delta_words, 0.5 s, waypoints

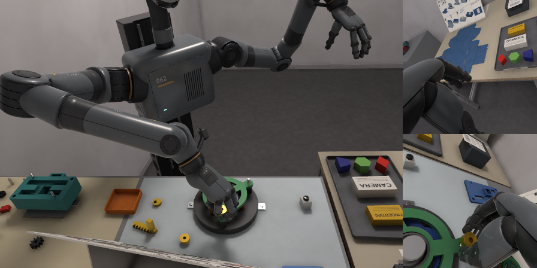R -16 577 466, 1 100 -1, 73 -1 -68, 19, tips 16 30 123, 25 65 124, 6 65 124, -14 42 57. L 437 382 934, 0 100 0, -52 0 85, 96, tips 17 13 122, 29 -106 123, 6 -107 125, -18 -107 121. Base. Camera 663, -7 58 81, 99 12 0

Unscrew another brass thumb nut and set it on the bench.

R up 12 close 15t501512497i500493498m500493498r500499500 L right 0 B500500500
